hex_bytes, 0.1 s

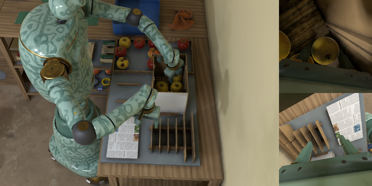R 7 1251 803, -1 100 1, -98 -1 22, 78. L 178 1388 1196, 20 96 18, 68 -27 68, 69. Base. Camera 1454, -2 79 62, 100 2 0

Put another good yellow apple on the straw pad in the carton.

8008008008008008004A48008008008008008003C5800800800
